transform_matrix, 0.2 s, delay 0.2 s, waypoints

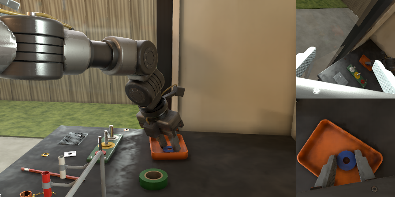R 798 -213 20, 45 12 -88, 26 -97 0, 35. L 507 173 379, 89 -18 -43, -7 -97 25, 110. Camera 338 -810 350, 53 81 -25, 84 -55 -1
right matrix: 0.853 0.258 0.454 0.798 0.228 -0.966 0.120 -0.213 0.469 0.001 -0.883 0.020; gripper: 0.035
left matrix: 0.458 -0.072 0.886 0.507 0.188 -0.966 -0.176 0.173 0.869 0.247 -0.429 0.379; gripper: 0.110

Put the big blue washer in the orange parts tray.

right matrix: 0.855 0.257 0.451 0.798 0.226 -0.966 0.123 -0.213 0.467 -0.003 -0.884 0.020; gripper: 0.044
left matrix: 0.458 -0.072 0.886 0.506 0.188 -0.966 -0.176 0.173 0.869 0.247 -0.429 0.379
